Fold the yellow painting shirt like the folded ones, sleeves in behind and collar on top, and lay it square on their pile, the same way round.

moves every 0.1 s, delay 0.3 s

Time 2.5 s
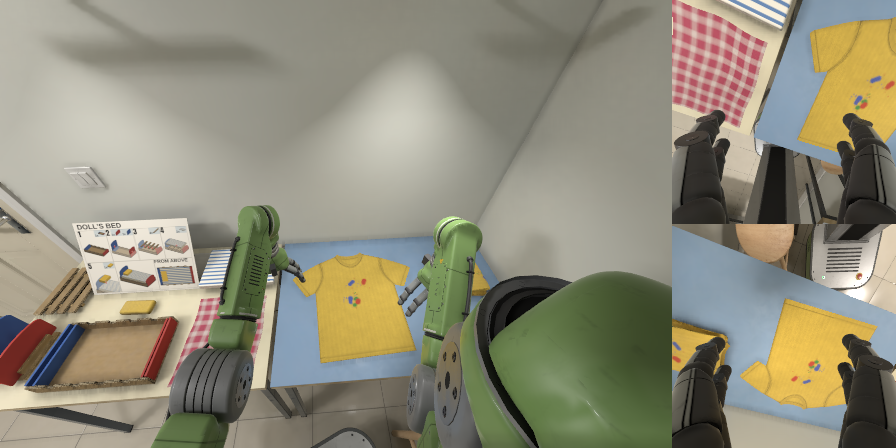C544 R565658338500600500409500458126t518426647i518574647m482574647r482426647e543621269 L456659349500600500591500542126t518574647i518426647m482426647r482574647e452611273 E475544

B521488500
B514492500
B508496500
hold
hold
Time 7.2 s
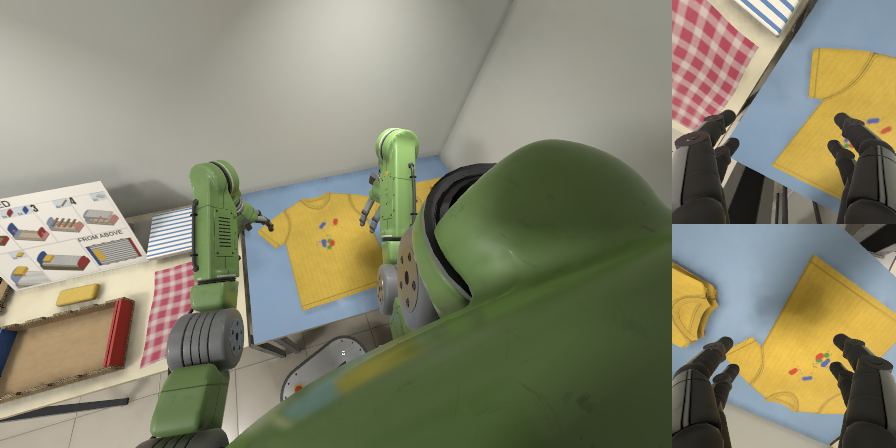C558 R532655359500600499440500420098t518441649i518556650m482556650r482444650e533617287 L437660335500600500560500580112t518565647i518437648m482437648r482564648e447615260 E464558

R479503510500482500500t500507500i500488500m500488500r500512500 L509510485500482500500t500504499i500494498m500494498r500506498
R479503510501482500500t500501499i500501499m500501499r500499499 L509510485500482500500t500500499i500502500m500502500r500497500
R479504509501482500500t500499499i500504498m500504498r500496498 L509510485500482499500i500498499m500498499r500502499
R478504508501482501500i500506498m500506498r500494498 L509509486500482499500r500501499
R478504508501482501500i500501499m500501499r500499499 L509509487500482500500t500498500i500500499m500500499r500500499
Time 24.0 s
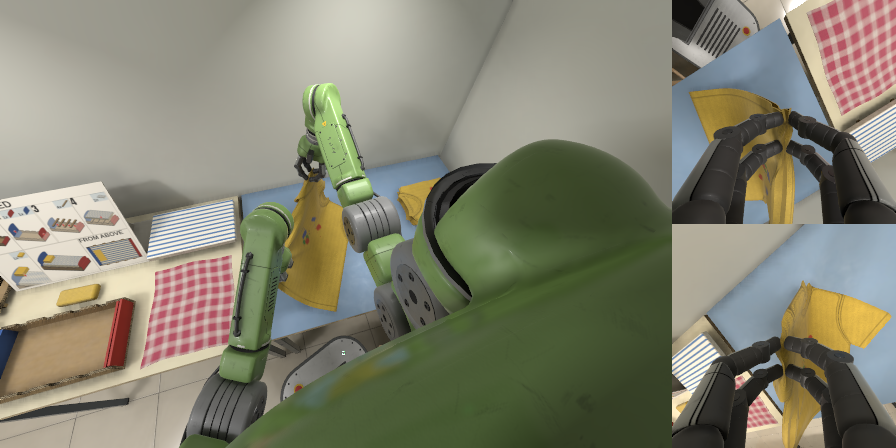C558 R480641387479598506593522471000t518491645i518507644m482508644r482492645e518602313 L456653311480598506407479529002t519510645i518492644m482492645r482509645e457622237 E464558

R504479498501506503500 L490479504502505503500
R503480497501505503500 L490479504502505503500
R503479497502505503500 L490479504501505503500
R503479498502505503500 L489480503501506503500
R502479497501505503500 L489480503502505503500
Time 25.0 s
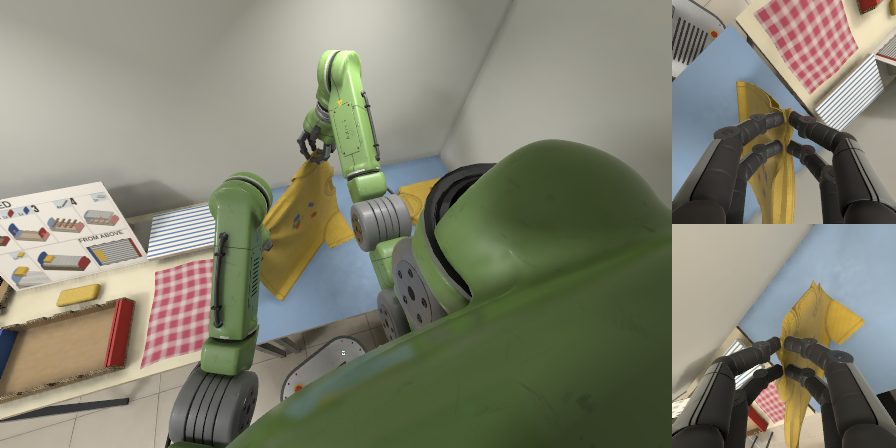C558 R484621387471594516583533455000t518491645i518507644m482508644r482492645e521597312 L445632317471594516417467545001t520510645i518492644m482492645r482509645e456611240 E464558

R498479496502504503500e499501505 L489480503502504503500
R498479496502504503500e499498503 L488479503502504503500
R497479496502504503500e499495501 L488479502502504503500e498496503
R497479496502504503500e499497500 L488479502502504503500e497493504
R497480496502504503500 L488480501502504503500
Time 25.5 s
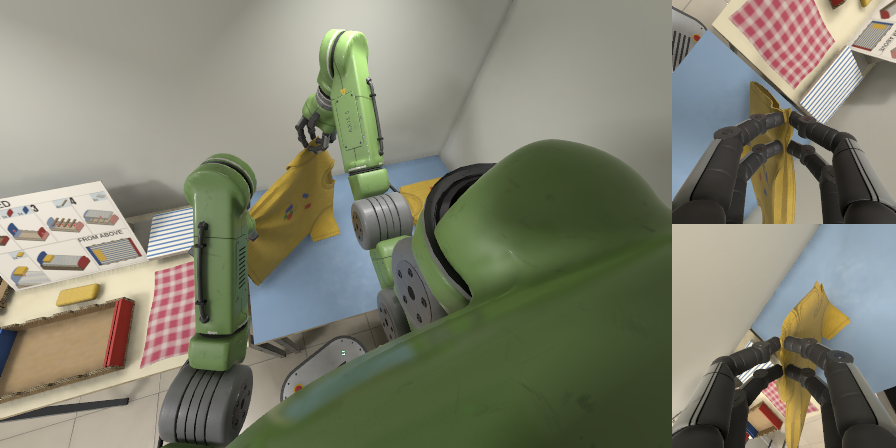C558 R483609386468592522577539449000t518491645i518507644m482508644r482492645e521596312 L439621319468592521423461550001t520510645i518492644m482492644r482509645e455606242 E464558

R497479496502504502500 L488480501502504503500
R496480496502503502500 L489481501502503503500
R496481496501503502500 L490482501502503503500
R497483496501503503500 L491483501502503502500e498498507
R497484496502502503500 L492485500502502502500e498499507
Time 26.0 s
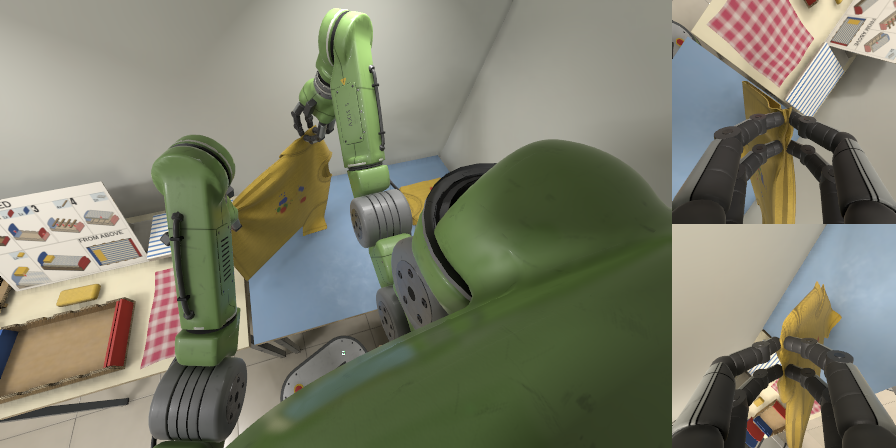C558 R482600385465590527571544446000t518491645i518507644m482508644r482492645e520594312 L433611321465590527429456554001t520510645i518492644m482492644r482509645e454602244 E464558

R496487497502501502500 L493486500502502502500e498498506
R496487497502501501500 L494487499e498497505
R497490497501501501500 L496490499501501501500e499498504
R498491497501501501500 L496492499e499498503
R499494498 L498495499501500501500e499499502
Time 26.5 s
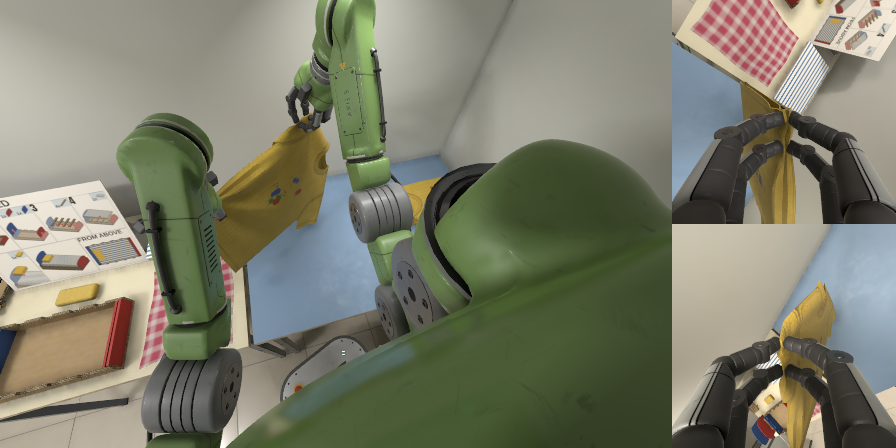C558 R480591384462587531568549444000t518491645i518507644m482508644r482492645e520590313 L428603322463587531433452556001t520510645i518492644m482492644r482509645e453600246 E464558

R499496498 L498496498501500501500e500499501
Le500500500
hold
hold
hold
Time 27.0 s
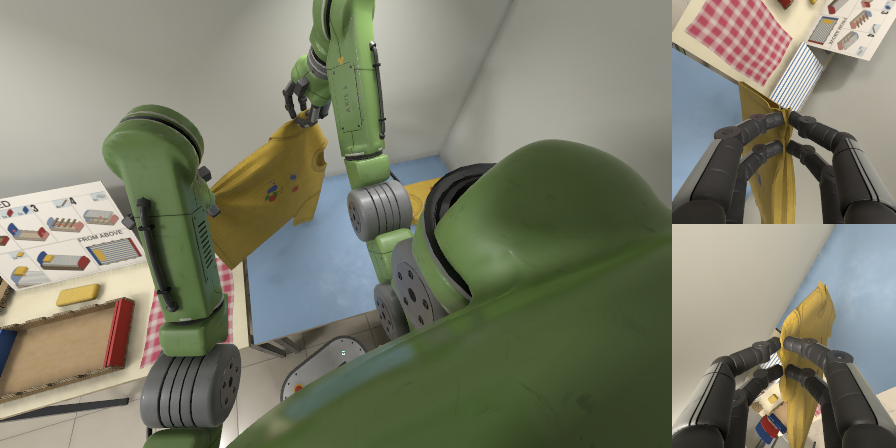C558 R479589384462587532566550444000t518491645i518507644m482508644r482492645e519590313 L427600322462587532433450555001t520510645i518492644m482492644r482509645e453599247 E464558

hold
hold
L500499498
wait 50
B500500499
B500500491
B500500478
B500500462
B500500448
B500500437
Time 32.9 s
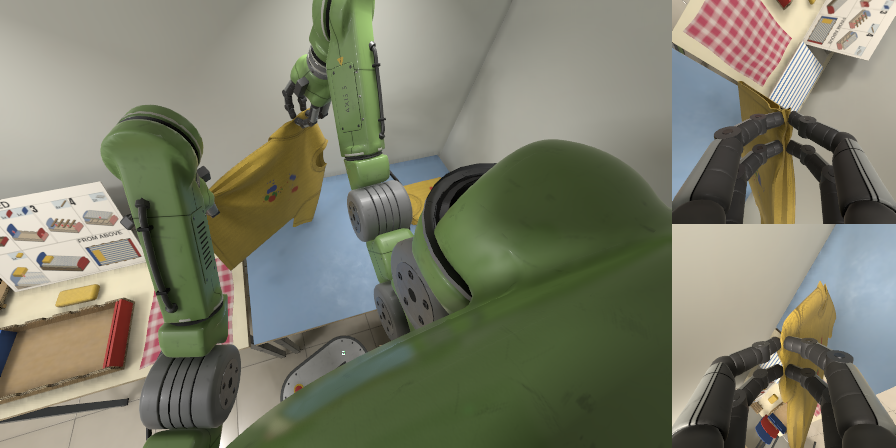C558 R479589384462587532566550444000t518491645i518507644m482508644r482492645e521590313 L427600322462587532433450555001t520510645i518492644m482492644r482509645e453599247 E464558

B500500430
B500500426
B500500425
B500500428
B500500434
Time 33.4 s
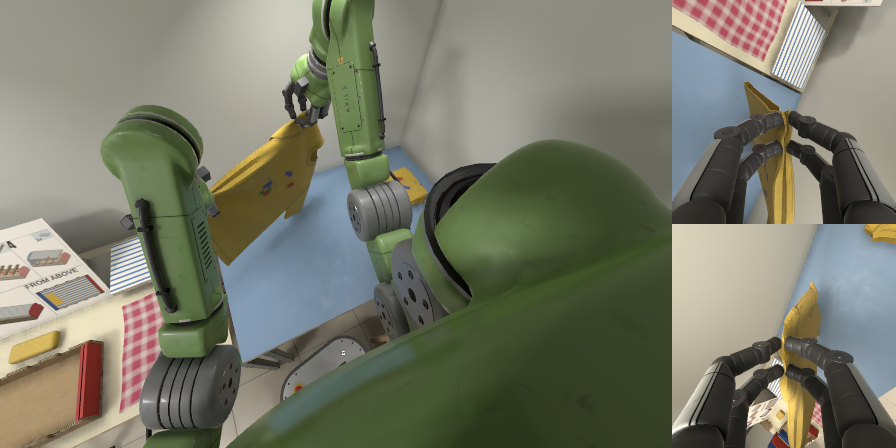C558 R479589384462587532566550444000t518491645i518507644m482508644r482492645e522590312 L427600322462587532434450555001t520510645i518492644m482492644r482509645e453599248 E464558

B500500444
B500500456
B500500470
Lm500532480 B500500485
hold
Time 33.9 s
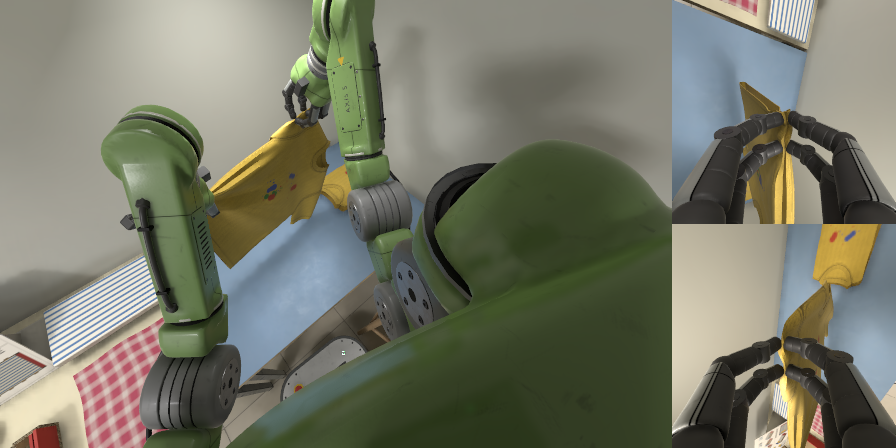C558 R479589384462587532566550444000t518491645i518507644m482508644r482492645e520590313 L427600322461586532434450555001t520510645i518492644m482492644r482509645e453599247 E464558

hold
hold
hold
hold
hold
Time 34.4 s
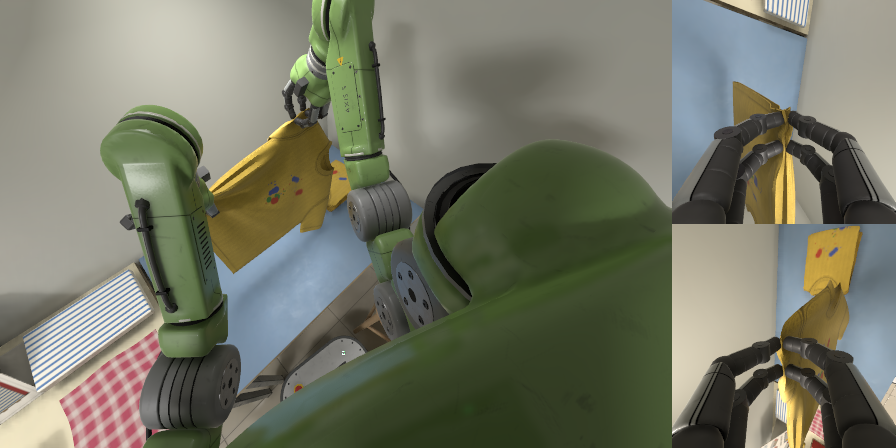C558 R479589384462587532566550444000t518491645i518507644m482508644r482492645e519590313 L427600322462587532434450555001t520510645i518492644m482492644r482509645e453600247 E464558

hold
hold
hold
E501501
E516500
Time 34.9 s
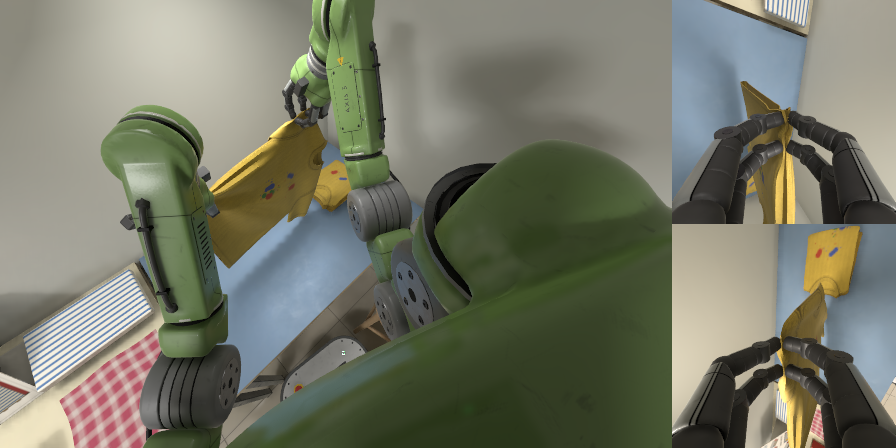C558 R479589384462587532566550444000t518491645i518507644m482508644r482492645e519590313 L427600322462586532434450555001t520510645i518492644m482492644r482509645e452599247 E464558

E544497
E575495
E594493
E593493
E570495
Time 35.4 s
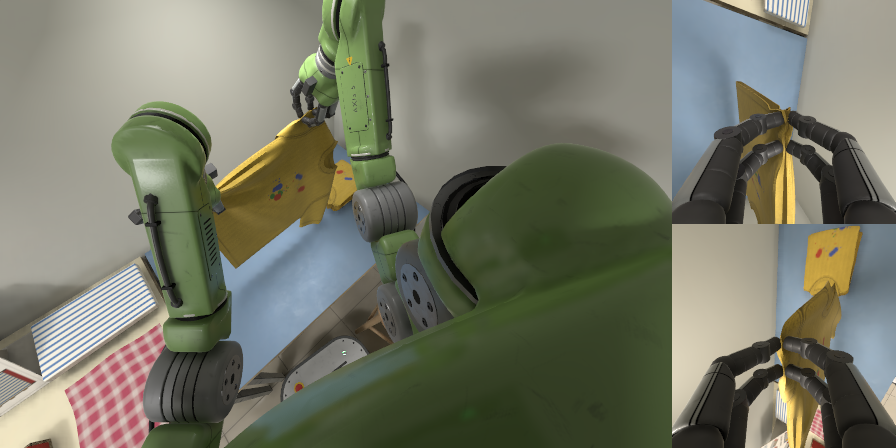C558 R493589385465587535561550438000t518491645i518507644m482508644r482492645e527590311 L436600329465587536439450561001t520510645i518492644m482492644r482509645e454600251 E469558

hold
hold
hold
hold
hold
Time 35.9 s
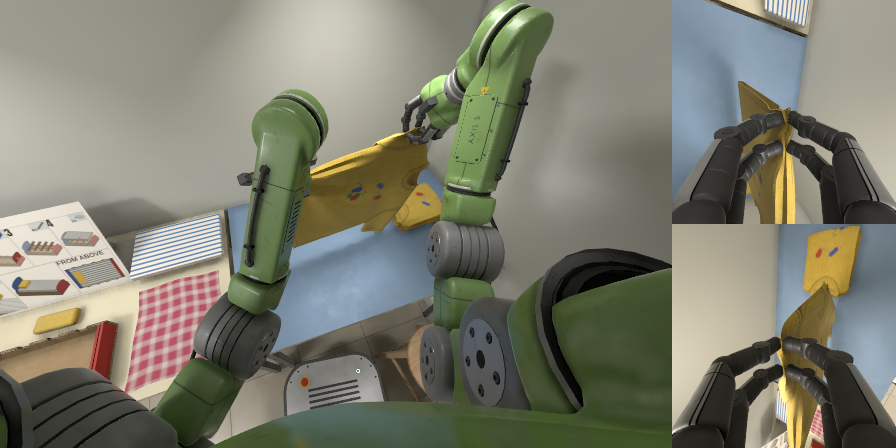C556 R551589376481587546534550420000t518491645i518507644m482508644r482492645e554590295 L476601346481587546466450580001t520510645i518492644m482492644r482509645e464600267 E491556

hold
hold
hold
hold
hold
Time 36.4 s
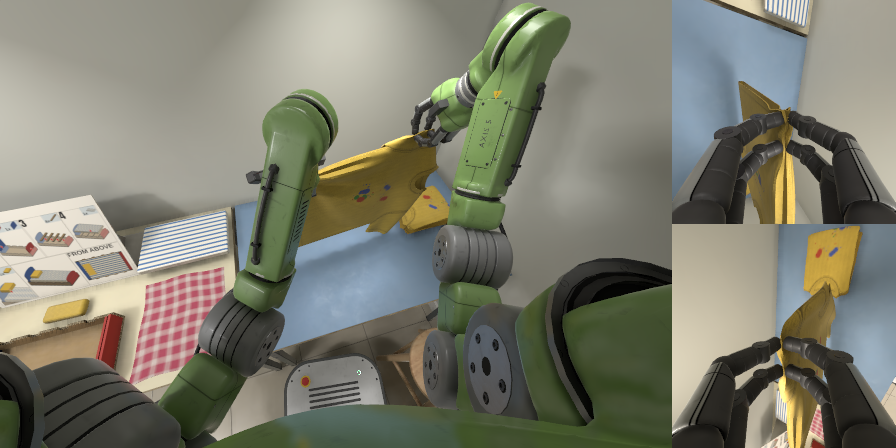C556 R552589376481587546533550420000t518491645i518507644m482508644r482492645e555590294 L477601346481587546467450580001t520510645i518492644m482492644r482509645e465600267 E492556

hold
hold
hold
hold
hold
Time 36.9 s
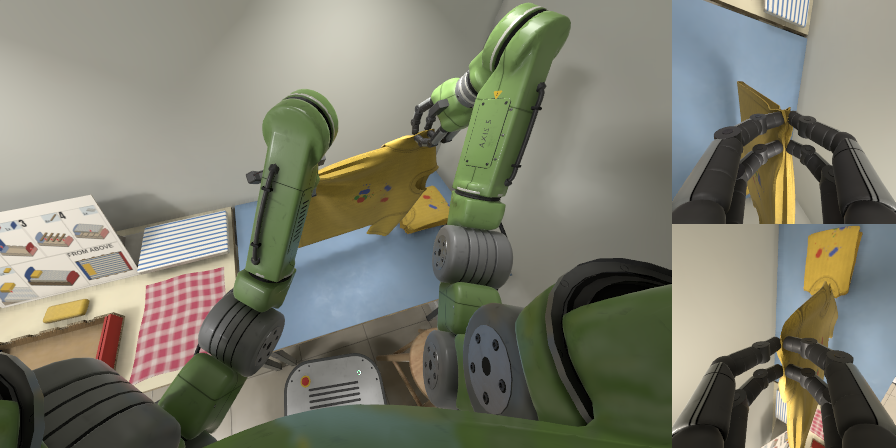C556 R552589376481587546533550420000t518491645i518507644m482508644r482492645e555590294 L477601346481587546467450580001t520510645i518492644m482492644r482509645e465600267 E492556

hold
hold
hold
hold
hold
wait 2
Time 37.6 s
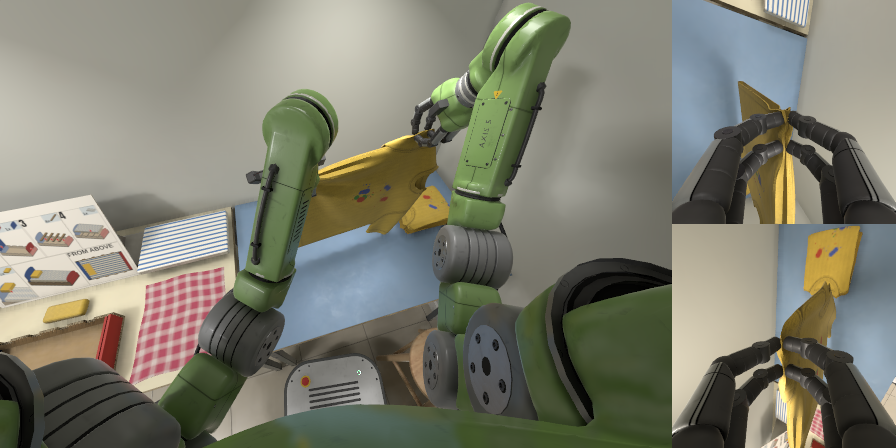C556 R552589376481587546533550420000t518491645i518507644m482508644r482492645e555590294 L477601346481587546467450580001t520510645i518492644m482492644r482509645e465600267 E492556

hold
R498499500 L498499500500501500500
R497498502501501500500 L497499503
R495498505 L494498506500501500500
R494497507 L492497510501501500500
R492497510501501501500 L491497514501502500500
R490496513501502501500 L489497517501502501500
R488496516501502500500 L487496519501502501500
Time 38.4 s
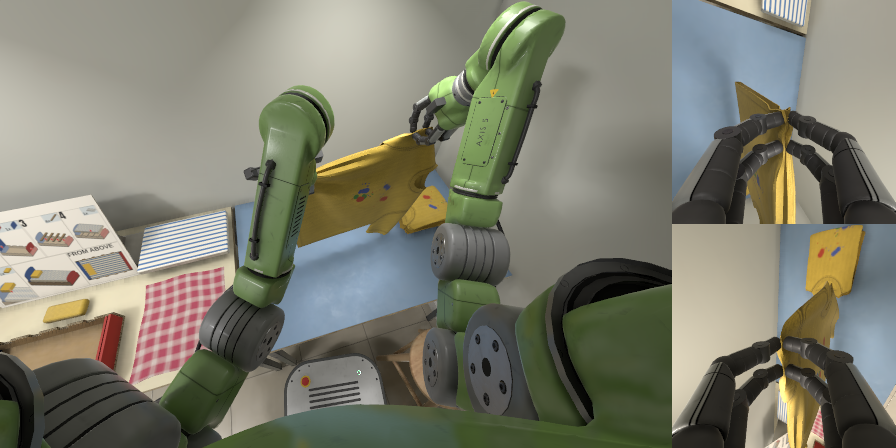C556 R551589378482586547532550420000t518491645i518507644m482508644r482492645e554590296 L476600349482586547468450580001t520510645i518492644m482492644r482509645e464600269 E492556

R487495517502502500500e494493511 L485495522502502500500
R486494519502502501500e493495513 L484495524502502500500e495497518
R485494520502502501500e493496517 L483495525502502501500e494493516
R485494520502502500500e492496517 L483495526502502501500e493493517
R485495521502503500500 L483495527502503500500e493495519
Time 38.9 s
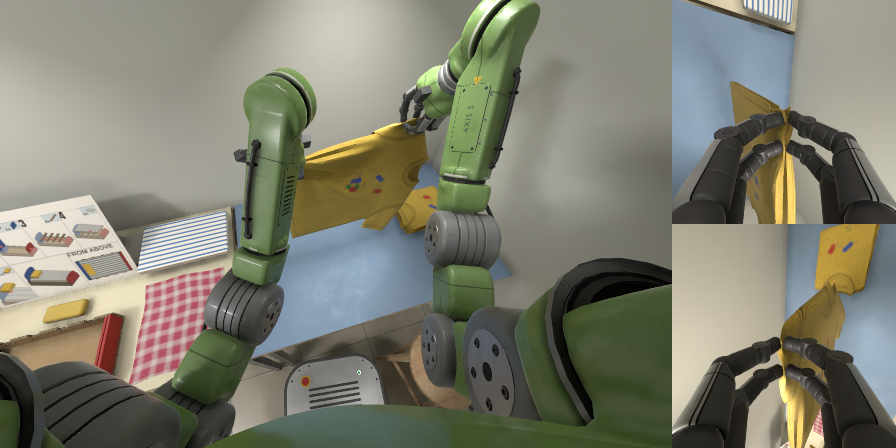C556 R545587387482585549529552420000t518491645i518507644m482508644r482492645e552588302 L469599360483586549471448581001t520510645i518492644m482492644r482509645e463600278 E492556

R485496521502503501500 L483496528502503500500t498476486
R485498521502502501500 L483498528502502500500
R485499521503502500500 L483499527503502501500
R485499520503502500500 L483499526503503501500
R486498519502502501500 L484499524
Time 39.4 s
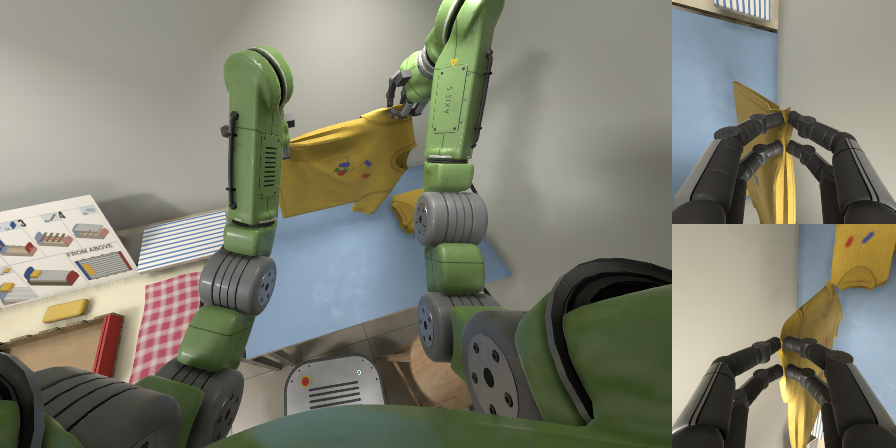C556 R537585399483584551525554420000t518491645i518506644m482508644r482492645e548585311 L461597375484584551475447581001t519510645i518492644m482492644r482509645e460596287 E492556

R487498517502502501500 L485499523502502500500
R488499516502502500500 L487499521502502500500
R489499514501502500500 L489499518502502500500
R492499511501502500500 L491499514
R493499508 L492500511501501500500
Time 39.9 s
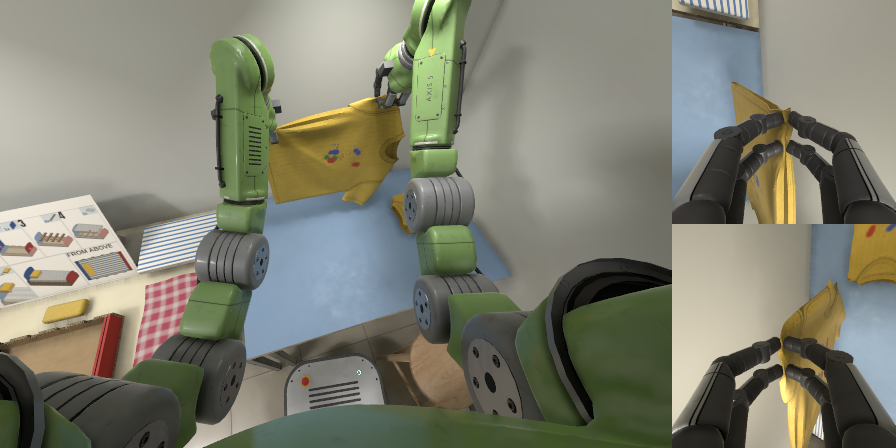C556 R530585410485583554522556420000t518491645i518506644m482508644r482492645e543583317 L453597389485583554478444580001t519510645i518492644m482492644r482509645e456594296 E492556

R495499505 L494499507501501501500
R497498502 L497499503r500466478
R499501498 L499500499
R501502495 L501502496
R502505492500501500500 L502505492500500499500
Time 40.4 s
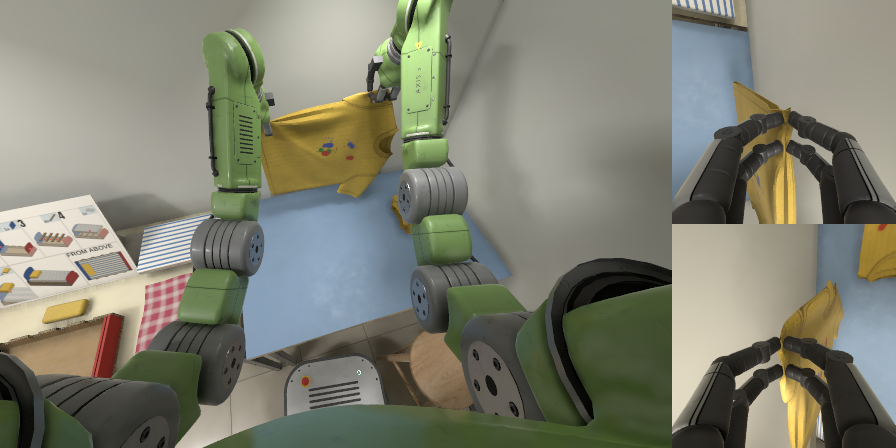C556 R527585415486582555521557420000t518491645i518506644m482508644r482492645e542581319 L450597395486582555480443580001t519510645i518492644m482492644r482509645e454593299 E492556

R503508489499501500500 L502509488499500499500
R503511485498500500500 L503512485497500499500
R504514482497500499500 L504514482497501500500
R504517480496500499500 L504517480497501500500
R504519478496500499500 L504519478496500499500
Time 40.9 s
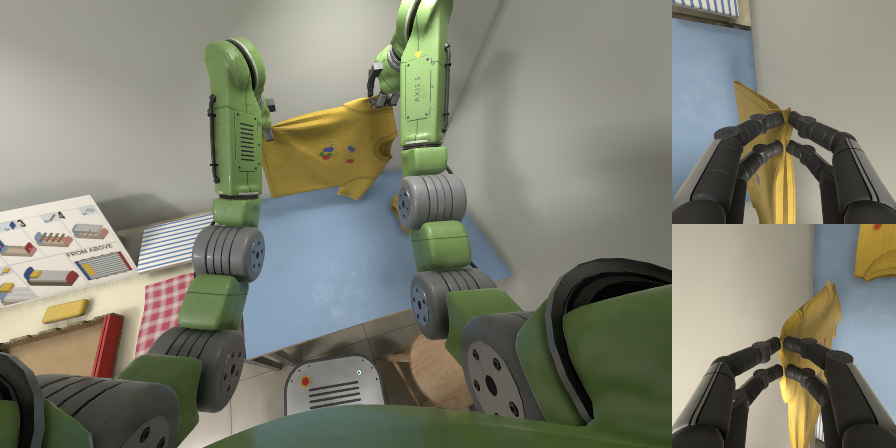C556 R528589411486583554520556420000t518491645i518506644m482508644r482492645e542585317 L450600391486583554479445581001t519510645i518492644m482492644r482509645e454596296 E492556

R505520476496500499500 L505520477496500499500
R506520476496500499500 L506520476496500499500
R506520476496500499500 L506521475496500499500
R505521476495500499500 L505521476495500499500
R505522476495500499500 L505521476495500499500
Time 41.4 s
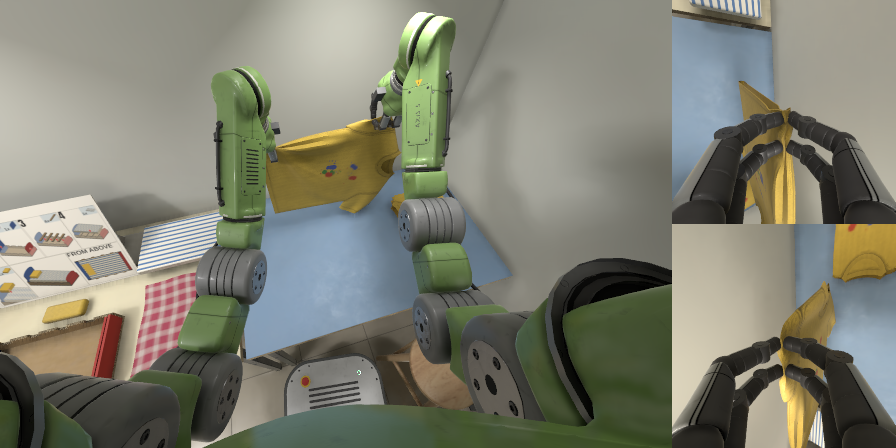C556 R531599400488586549521551416000t518491645i518507644m482508644r482492645e543594309 L453611380488586549479450584001t519509645i518492644m482492644r482509645e455604288 E492556

R506521476496500499500 L505521476496500499500
R506521476496500499500 L505522476496500499500
R506521475495500499500 L506522475495500499500
R506522475495500498500 L506521475495500499500
R505521476496500498500 L506521476496501499500
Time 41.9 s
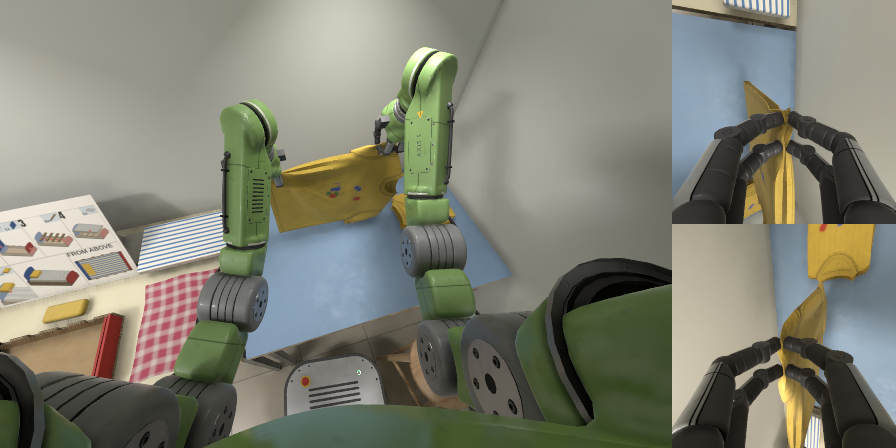C556 R534611388489590543522544413000t518491645i518507644m482508645r482492645e545602300 L456622368489590542478456587001t519509645i518492644m482492645r482509645e455611279 E492556

R505521476496500499500 L505522476496500499500
R505521476495500499500 L505522476496500499500
R505521476495500499500 L505521476495500499500
R505522476496500499500 L506521476495500499500
R506522476496500499500 L506521476496500499500
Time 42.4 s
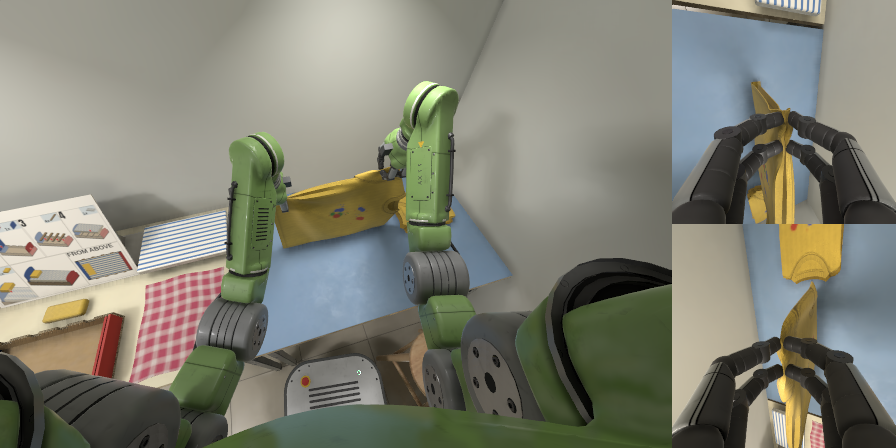C556 R537622376491593536523537410000t518491645i518507644m482508645r482492645e546608290 L459634356491593536477463590001t519509645i518492645m482492645r482509645e455617269 E492556

R506522476495500499500 L505522476496500499500
R506521476495500499500 L505521476496500499500m500532479
R506521476496500499500 L506522476495501499500
R505521476496501499500 L506522476495501499500
R505522476496500499500 L505522476496500499500
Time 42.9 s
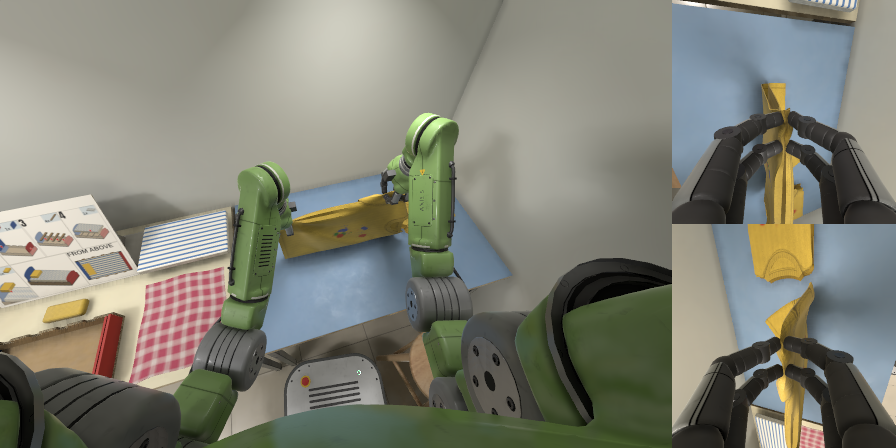C556 R540634363492595529524530408000t518491645i518507644m482508645r482492645e547614280 L462645344493595529476470592001t519509645i518492645m482492645r482509645e454623259 E492556

R506521476496500499500 L505521477496500499500
R506522475496500498500 L505521477496500499500
R506522475495500498500 L505521477496500499500
R506522475495500499500 L505522477495500499500
R506521475496500499500 L505522477495500499500
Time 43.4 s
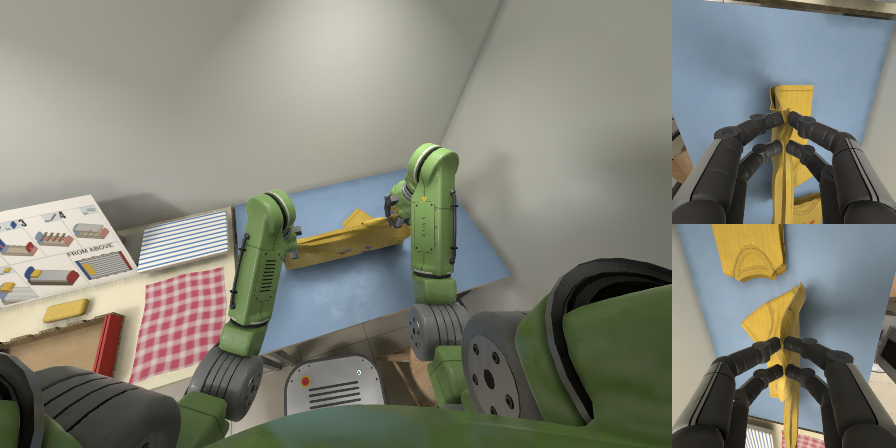C556 R544645351494597523524523406000t518491645i518507644m482508645r482492645e547619268 L466657332494597522476477594001t519509645i518492645m482492645r482509645e453627249 E492556

R506522475496500499500 L506522477496500498500
R506521475496500499500 L506521477496500498500
R505522475495500499500 L505521478496500499500
R500499499500500500500 L500499499500500500500
hold
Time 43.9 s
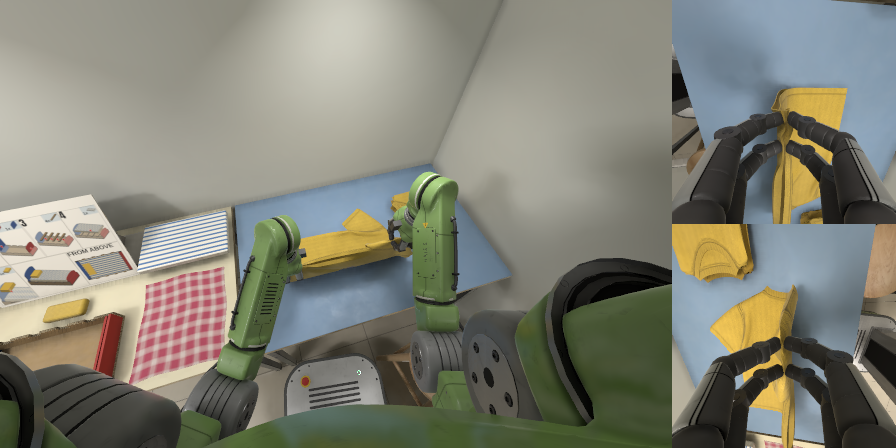C556 R547657338496599515525516404000t518491645i518507644m482508645r482492645e548623257 L469668320497599514475485596001t519509645i518492645m482492645r482508645e451631241 E492556

hold
hold
hold
hold
hold
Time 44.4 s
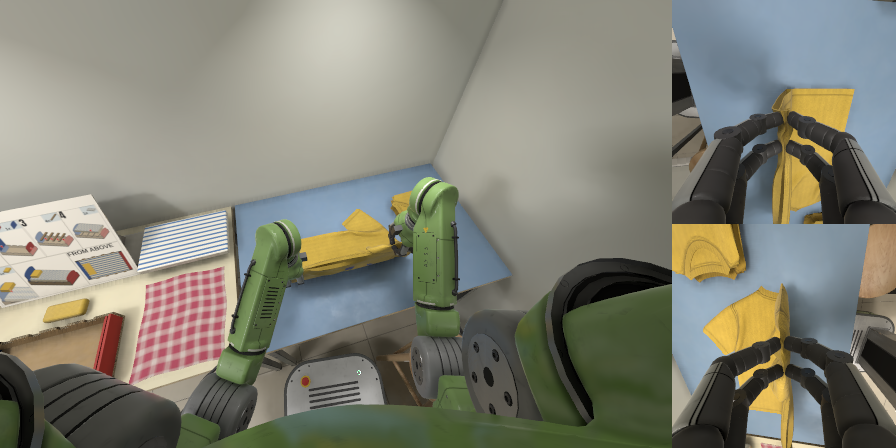C556 R547657338496599515525516404000t518491645i518507644m482508645r482492645e548623257 L469668320496599514475485596001t519509645i518492645m482492645r482508645e451631240 E492556

hold
hold
hold
hold
hold
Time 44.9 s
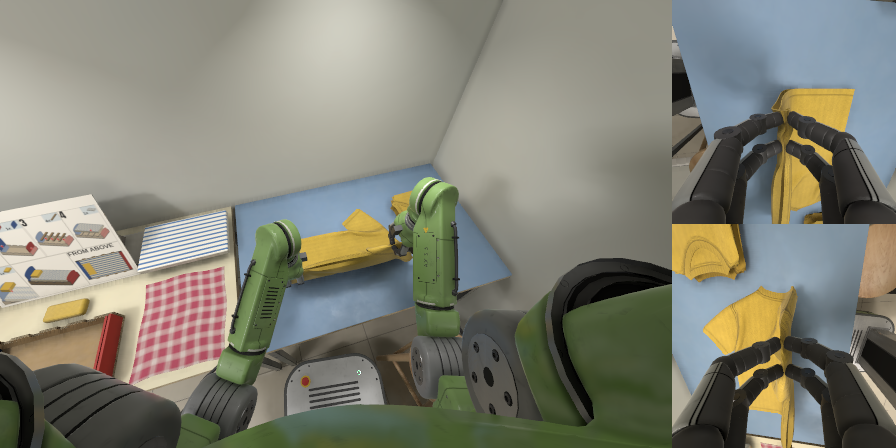C556 R547657338496599515525516404000t518491645i518507644m482508645r482492645e548623257 L469668320496599514475485596001t519509645i518492645m482492645r482508645e451631241 E492556

hold
hold
hold
hold
hold
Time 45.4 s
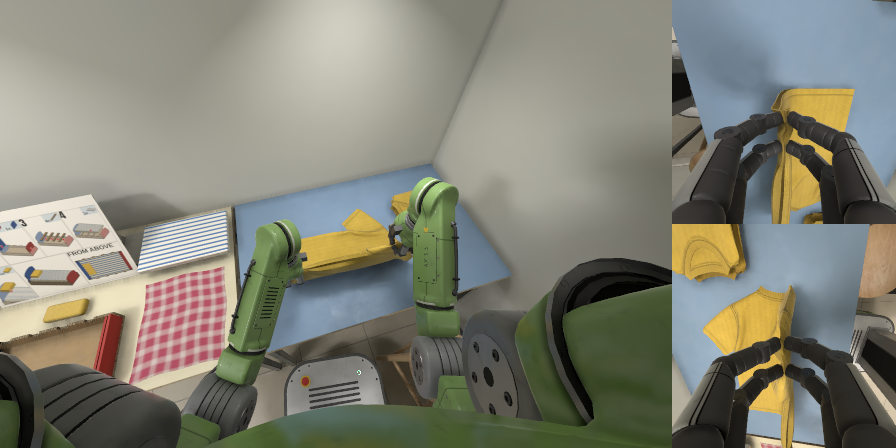C556 R547657338496599515525516404000t518491645i518507644m482508645r482492645e548623257 L469668320496599514475485596001t519509645i518492645m482492645r482508645e451631241 E492556

hold
R500501498 L500501498
R500503496499500500500 L500503497499500500500
R501505494497500499500 L501505495497501499500
R502507492496501499500 L501507493496501499500
R502509491495501498500 L502510492496500499500
R502511490494501498500 L502511491495500499500
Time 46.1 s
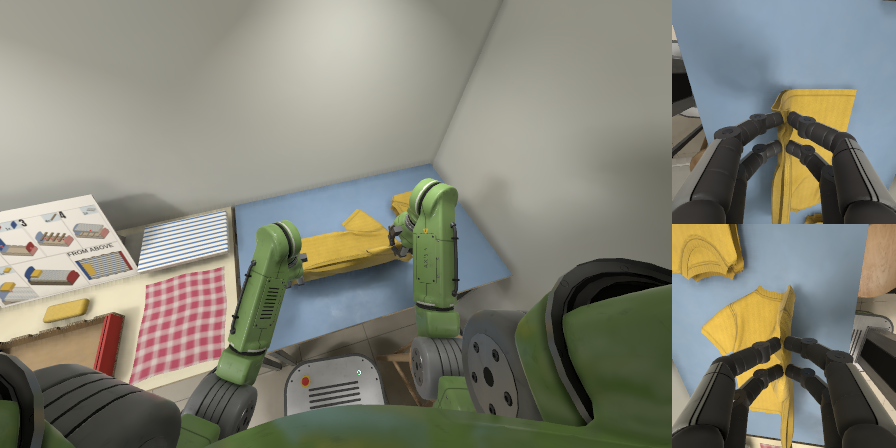C556 R547658337496599513525514404000t518491645i518507644m482508645r482492645e548623257 L469670319497599513476487596001t519509645i518492645m482492645r482508645e451631241 E492556

R502512489494500498500 L502512490495501499500
R503513488494500499500 L502512490495501498500
R503513488494501499500 L502513489495501498500
R503513489494501498500 L502512490495501499500
R502513489494500498500 L502512490495500499500
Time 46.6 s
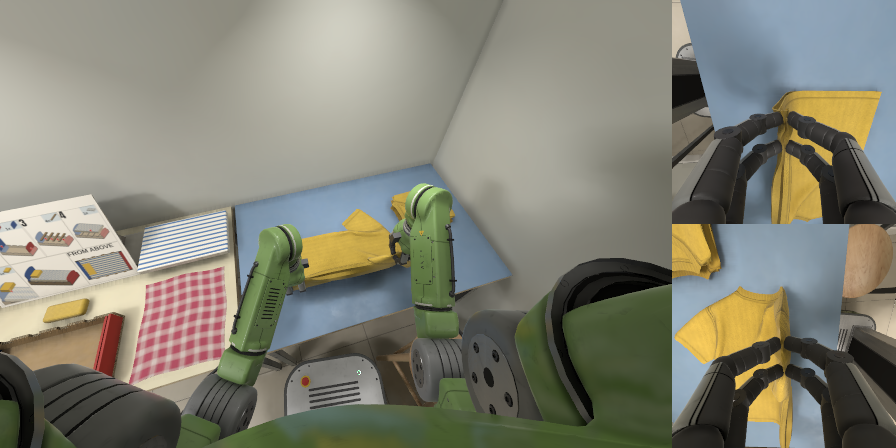C556 R549665332499600503524503403000t518491645i518507644m482508645r482492645e548623256 L470676315499600504476496597001t519509645i518492645m482492645r482508645e451632240 E492556

R502512489494500498500i500469480 L503512490495500499500
R502512490495500499500 L502511491496500499500
R502512490495500499500 L502511491496501499500
R502512490495500499500 L502511490496500499500
R502512490495500498500 L502511490497500499500r500467479
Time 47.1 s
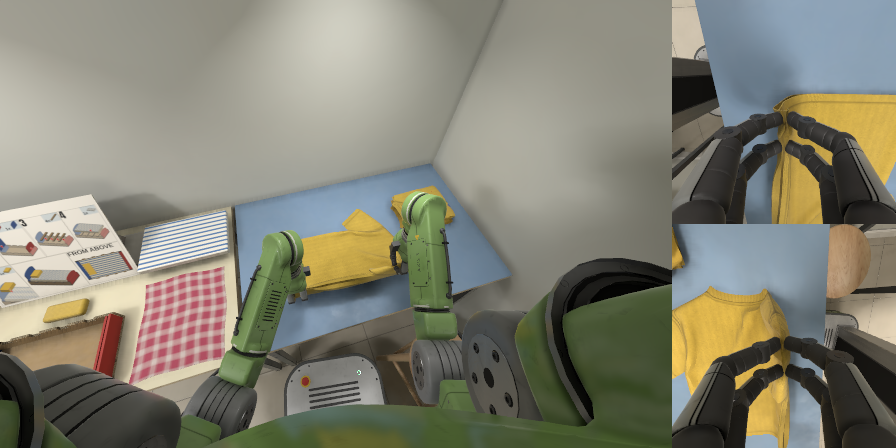C556 R550671327502600493523492403000t518491645i518507644m482508645r482492645e548623256 L471682310501600495477505597001t519509645i518492645m482492645r482508645e450633239 E492556

R502513490496500498500 L502511490497500499500
R502514490496500499500 L502512490496500499500
R502514489496500499500 L502512490497500499500
R502513490496500499500 L502512490497500499500
R502512491496500499500 L502511491497500499500
